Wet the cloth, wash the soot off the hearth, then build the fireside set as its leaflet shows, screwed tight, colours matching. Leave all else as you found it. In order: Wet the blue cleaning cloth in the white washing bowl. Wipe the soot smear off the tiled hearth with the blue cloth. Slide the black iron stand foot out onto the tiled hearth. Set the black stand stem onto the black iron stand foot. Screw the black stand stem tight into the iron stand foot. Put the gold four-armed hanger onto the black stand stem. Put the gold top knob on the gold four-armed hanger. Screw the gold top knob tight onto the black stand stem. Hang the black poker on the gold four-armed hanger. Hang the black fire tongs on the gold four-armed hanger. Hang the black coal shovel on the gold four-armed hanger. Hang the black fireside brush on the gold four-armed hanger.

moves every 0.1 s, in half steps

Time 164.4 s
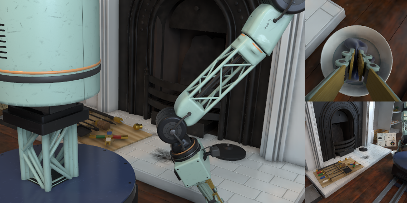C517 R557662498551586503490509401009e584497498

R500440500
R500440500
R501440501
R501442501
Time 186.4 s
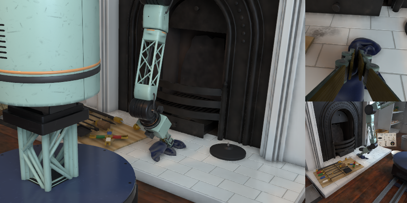C517 R522675660536569563581510442009e501500626

R528514593
R529514592
R529514592500496500500
R529514592500496500500
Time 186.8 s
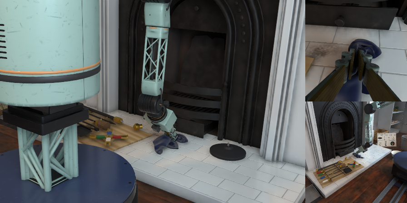C517 R529675680534570563582511444009e501498627

R528514591
R504514581499494501500
R462514561499490501500
R431514546500488500500
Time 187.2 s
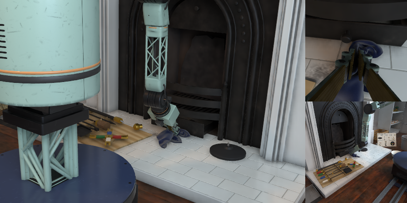C517 R529675696531570564584511447009e497499629

R418516539501488501500
R416516538501486501500
R416518538500486503500
R416518538499486504500
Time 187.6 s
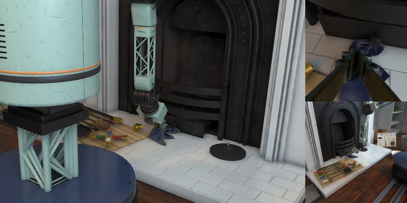C517 R513675705527569567588511453009e485500633

R415518537499486504500
R428520518499488504500
R453520487
R489520463500498503500
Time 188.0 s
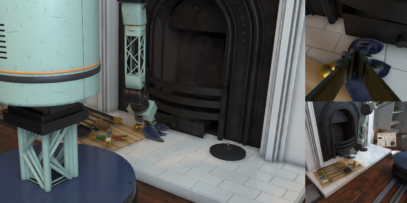C517 R501675710523569568590511459009e476500636

R528520452499504504500
R560522449497508503500
R572522448496508501500
R577522449496510501500
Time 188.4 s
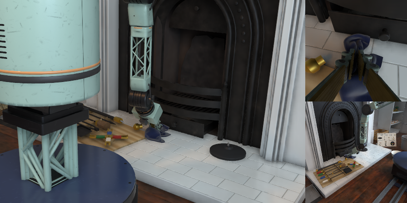C517 R510675701525569568588512455009e485500633

R579522449496512501500
R578520451496512499500
R577520452496512499500
R555522451496512501500
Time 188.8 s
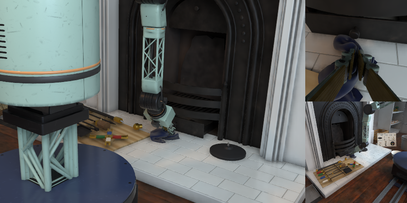C517 R527675693530569566585512449009e498499628

R519520451
R476520467496502499500
R442522498496496499500
R421522522496492501500
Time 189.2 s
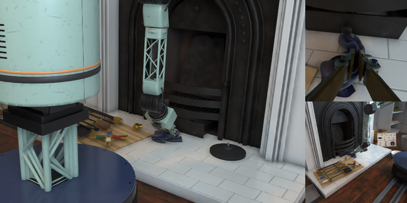C517 R526675688531568566585512448009e497500628

R412520534496490504500
R414520538496488504500
R418520542497486503500
R426520545499488504500
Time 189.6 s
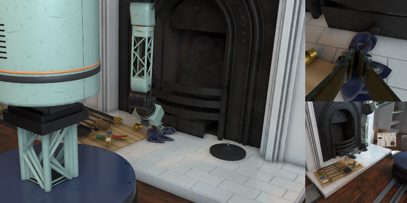C517 R509675697527569567588510454009e484499634

R433520544499488504500
R452520531499490504500
R477518511
R501518487500498506500
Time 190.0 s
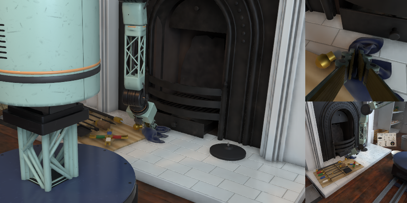C517 R501675703524569568590510458009e478499636

R524518468500502506500
R538520442499506504500
R541520422497506500500
R547520420497508500500
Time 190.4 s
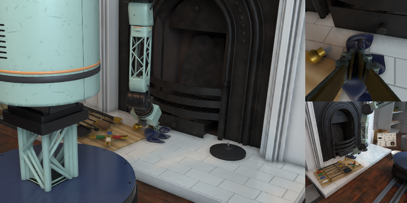C517 R508675695525569568589512455009e485499634

R561520434496512501500
R574522446496512501500
R577522452494512500500
R561520459494512500500
